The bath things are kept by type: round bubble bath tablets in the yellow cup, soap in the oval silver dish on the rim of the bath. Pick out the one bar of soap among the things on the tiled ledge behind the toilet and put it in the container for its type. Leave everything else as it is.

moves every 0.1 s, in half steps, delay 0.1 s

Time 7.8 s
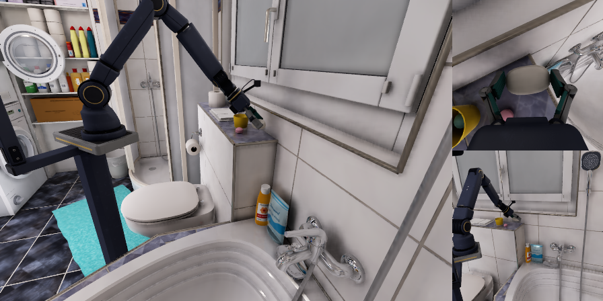C523 R533557450570570488483500401082e445463441

R501520395496512491500
R502532398496510491500
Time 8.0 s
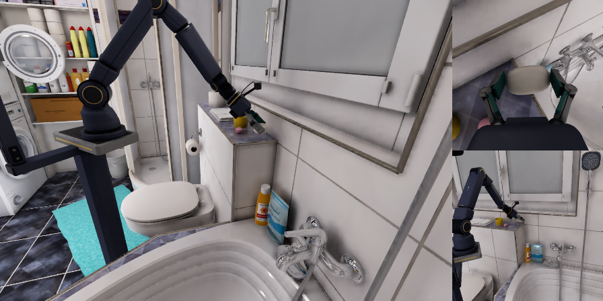C523 R534558439572568484479499402082e446462438

R501540400498510492500
R501552409498506492500
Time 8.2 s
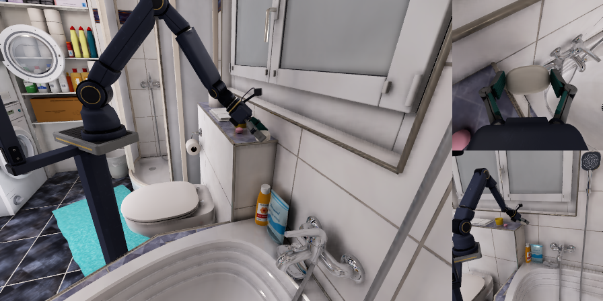C523 R534562428574565480475498403082e449464432

R502562414498504495500
R500572422499502497500
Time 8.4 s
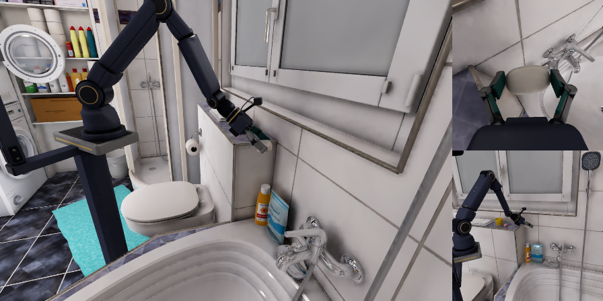C523 R534568418575563478473498404082e453467426

R500578431
R498586442499498502500
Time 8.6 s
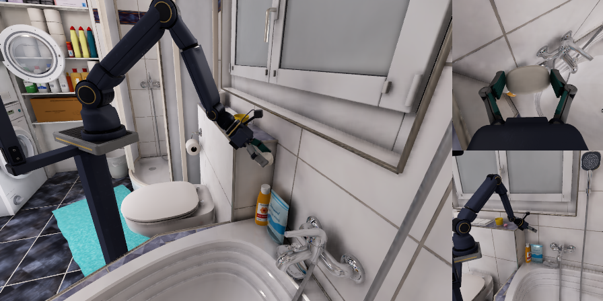C523 R534577409575562477472498404082e459472419

R499594449499496502500
R498598455501494503500
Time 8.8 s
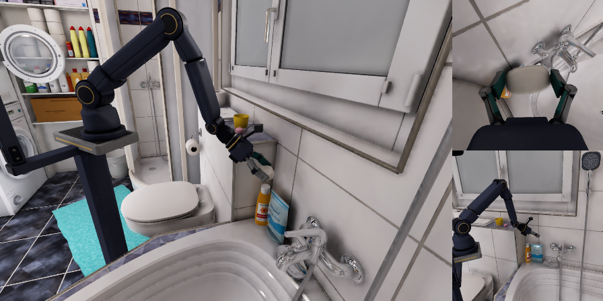C523 R534587403575562478473498404082e464479413

R496598461500494504500
R497600464499494506500
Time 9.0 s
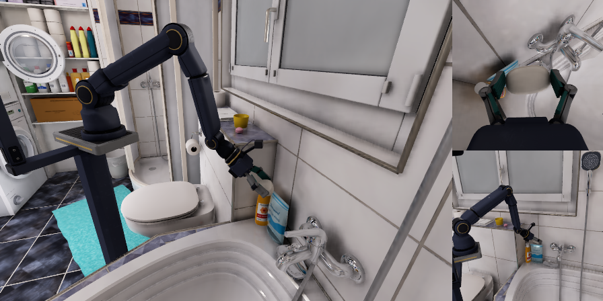C523 R534598398575563480475498403082e468488407

R499602465500494504500
R499600465500492504500
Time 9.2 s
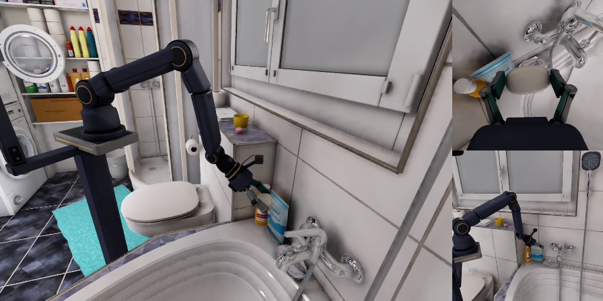C523 R534609394574565481478497403082e471498403

R497600464500492504500e505590455
R496596466502494505500
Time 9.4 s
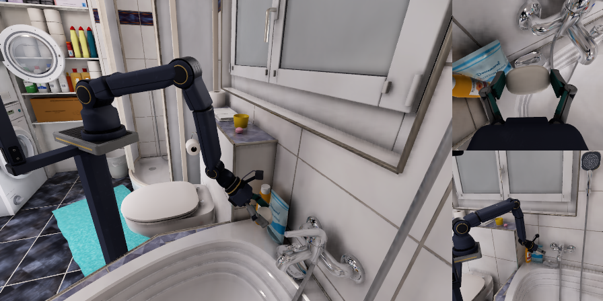C523 R534620390574566484481497402082e473508398

R496586470500494504500
R498562478500496504500
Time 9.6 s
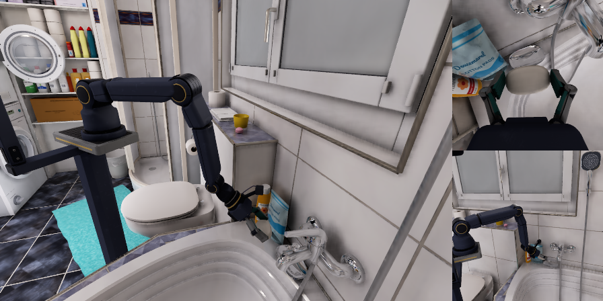C523 R533631387573567486483498402082e473518393

R499540486
R500518491499498502500
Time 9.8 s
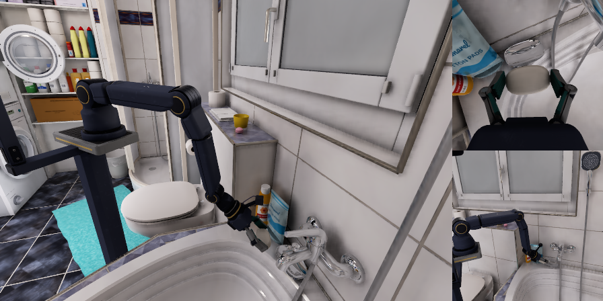C523 R533637385572568487484498401082e473525391

R500508496
hold
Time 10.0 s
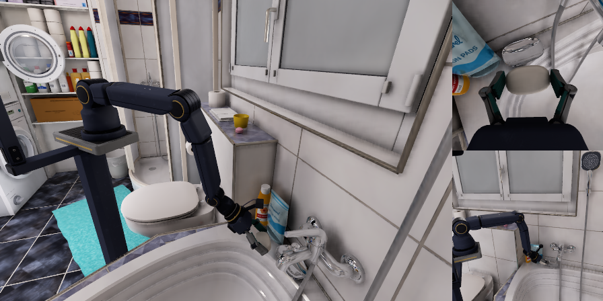C523 R533639384572568487485497401082e472528390

hold
hold
R514508499
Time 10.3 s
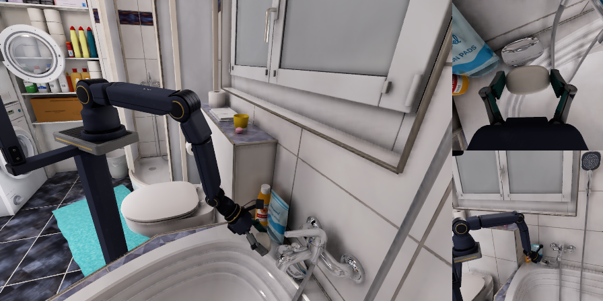C523 R533639384572568487485497401082e472528390

R533518498
R552530497
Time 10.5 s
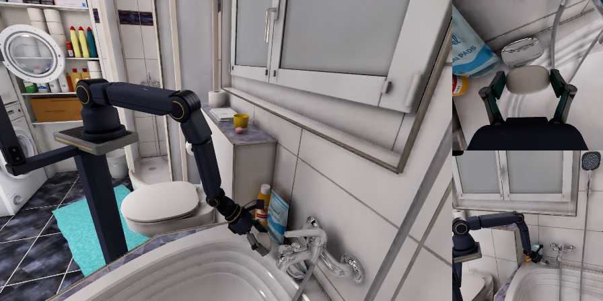C523 R535640384572568487485497401082e473531391

R566536496
R573542497
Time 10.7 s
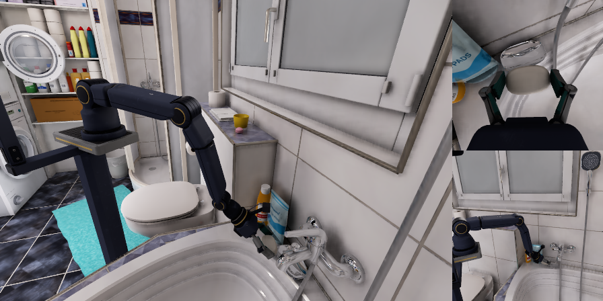C523 R540643383572568487485497401082e473534392

R568544497
R552540497
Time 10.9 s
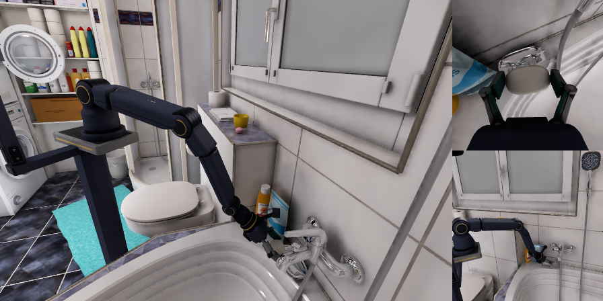C523 R548648383572568487485497401082e472543395

R538536501
R528532507501498498500
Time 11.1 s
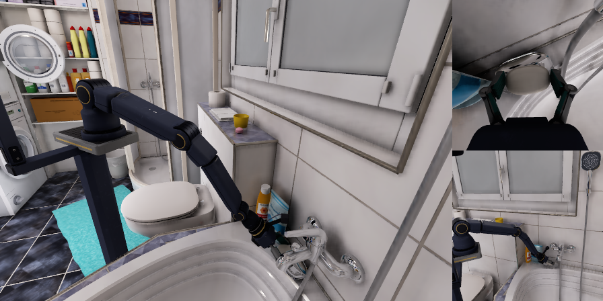C523 R555653383572569487485497401082e468558399

R514526499
R503514490498502499500
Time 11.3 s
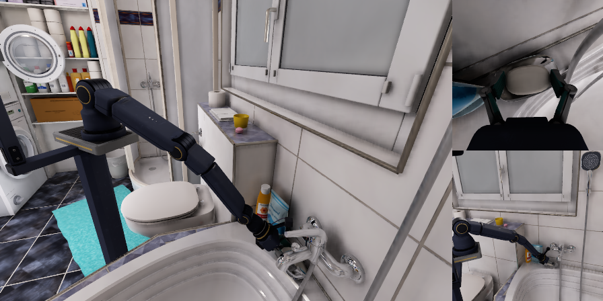C523 R558656383572568488486497401082e466563400

R499504493498502499500
hold
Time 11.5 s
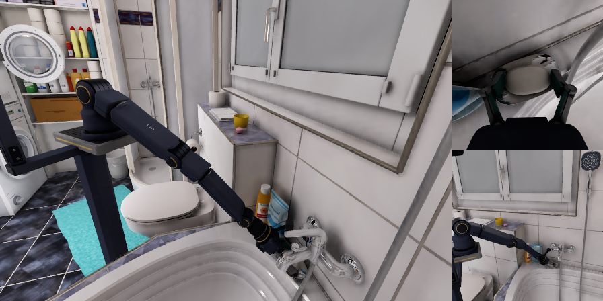C523 R558658382572568487485497401082e463569401

hold
R500500500500500500510
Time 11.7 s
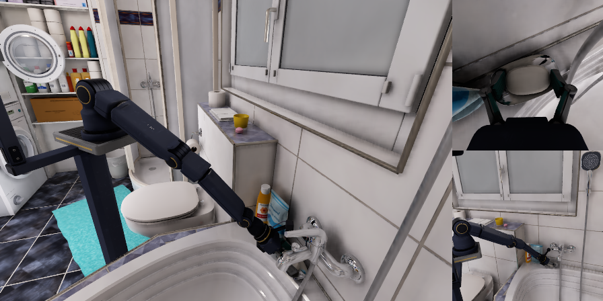C523 R558658382572568487485497401082e463569402

hold
hold
hold
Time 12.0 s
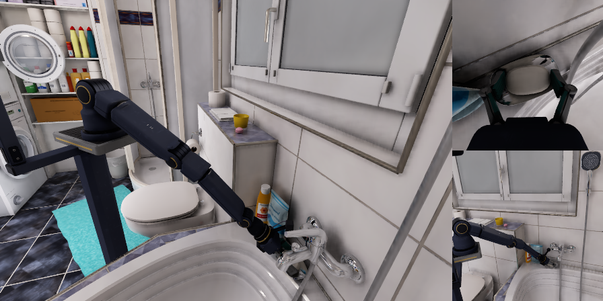C523 R558658382572568487485497401082e463569402

hold
hold
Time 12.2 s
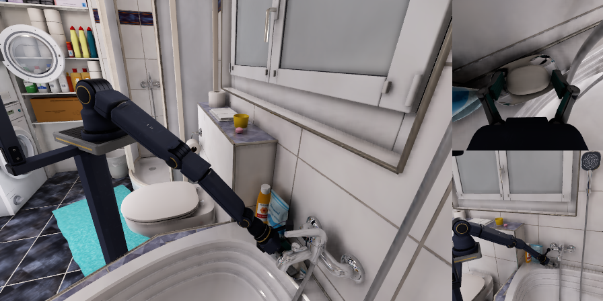C523 R558658382572568487485497401092e463569402

R499498502
R495488504
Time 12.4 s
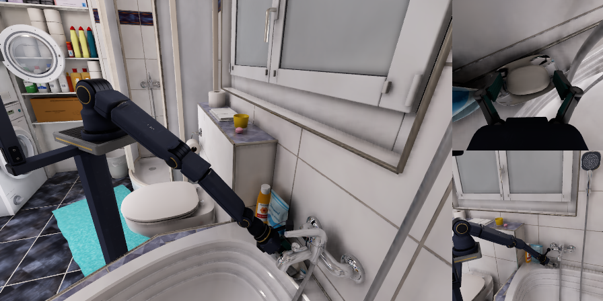C523 R558658382572568487485497401092e463568401

R489474503
R478458499
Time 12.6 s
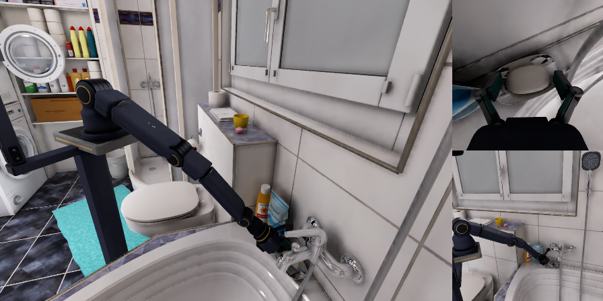C523 R558657383572568487485497401092e465565401

R463450500
R442452502
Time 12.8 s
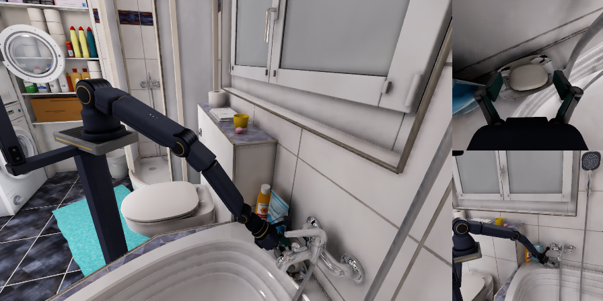C523 R555652383572568487485497401092e470554398

R426458505501498503504
R426464505
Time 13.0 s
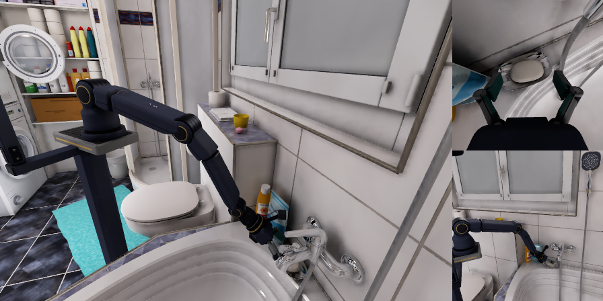C523 R549647383572568487485497401092e472543396

R434470507
R451478505
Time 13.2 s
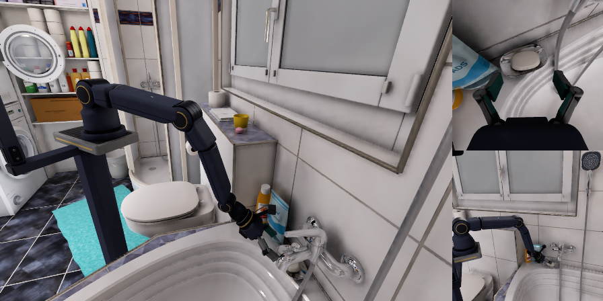C523 R539642383572568487486497401092e473531392

R470486504
R487494502
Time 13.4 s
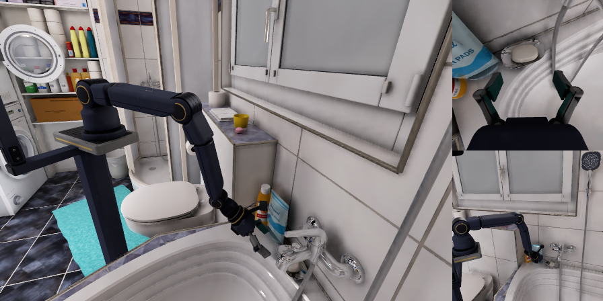C523 R535640384572569487486497401093e473529392

hold
hold
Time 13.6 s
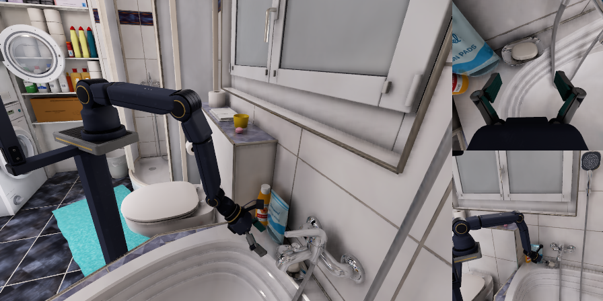C523 R533639384572569487486497401096e473528391

hold
R499500502
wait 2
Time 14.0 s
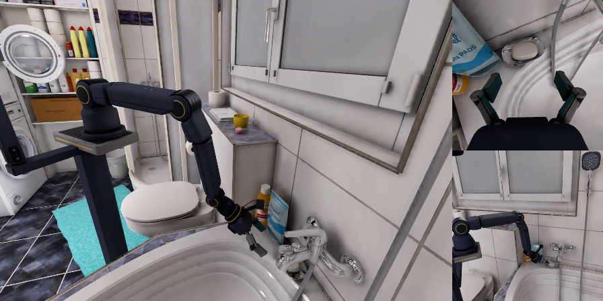C523 R533639384572569488486497401096e473528391

hold
hold
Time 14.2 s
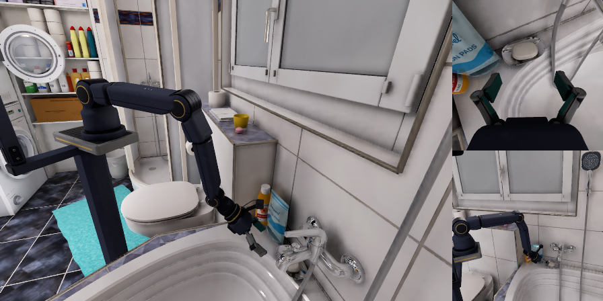C523 R533639384572569488486497401096e473528391

hold
hold
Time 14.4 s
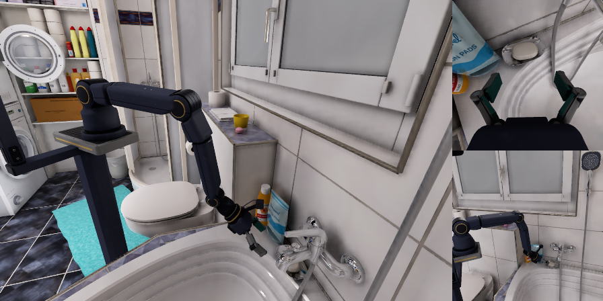C523 R533639384572569488486497401096e473528391

hold
hold
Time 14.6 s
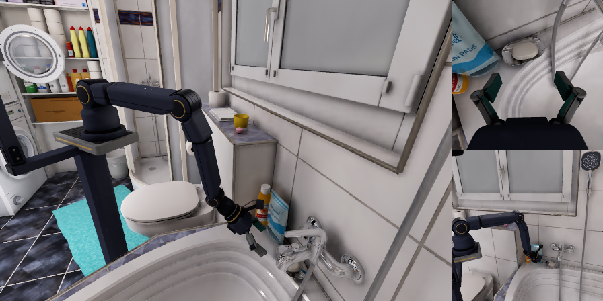C523 R533639384572569488486497401096e473528391

hold
